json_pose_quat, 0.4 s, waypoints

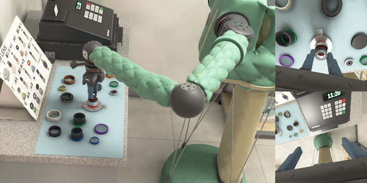R 637 -88 471, 0 0 -100, 0 -100 0, 110. L 662 382 76, 0 0 -100, -31 -95 0, 33. Camera 501 1866 1214, -2 -80 -60, -100 -4 8
{"right": {"position": [0.637, -0.088, 0.471], "rotation": [0.001, 1.000, 0.000, -0.001], "gripper": 0.110}, "left": {"position": [0.662, 0.382, 0.076], "rotation": [0.000, 0.987, -0.159, 0.001], "gripper": 0.033}}

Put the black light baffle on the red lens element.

{"right": {"rotation": [0.000, 1.000, 0.000, 0.000]}, "left": {"position": [0.662, 0.382, 0.074], "rotation": [0.000, 0.987, -0.160, 0.001], "gripper": 0.030}}
